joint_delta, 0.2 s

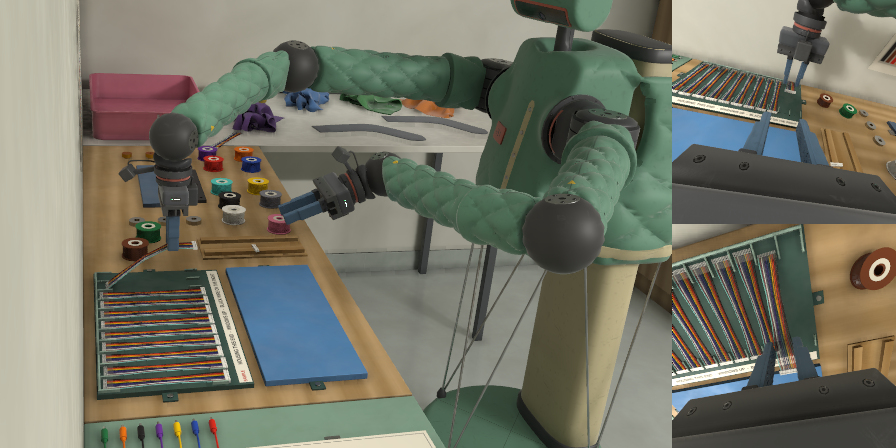R joints 96 1 -101 58 -79 83 -124, 930 176 883, 0 0 -100, 0 -100 0, 25. L joints 91 56 -102 138 13 -79 94, 710 194 943, 92 0 -38, 0 -100 0, 37. Torso joints 555. Base. Camera 1077 1688 1545, -28 -89 -37, -96 26 9

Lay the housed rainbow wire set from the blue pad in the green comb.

R486508492527490481519475 L513505505491588516475504 T502
